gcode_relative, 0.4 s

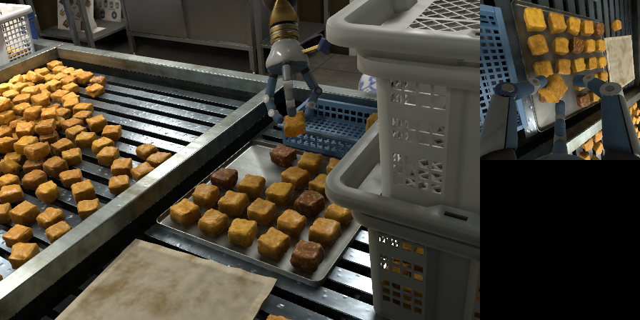R 550 -67 119, 50 37 -78, 78 -59 23, 49, tips 0 -32 146, 28 16 146, -29 17 147. Base. Camera 1372 419 590, -68 -52 -51, -56 82 -10

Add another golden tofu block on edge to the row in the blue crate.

G91 G1 X-66.4 Y19.7 Z2.5 A9.0 B-4.8 C22.3 S46.7
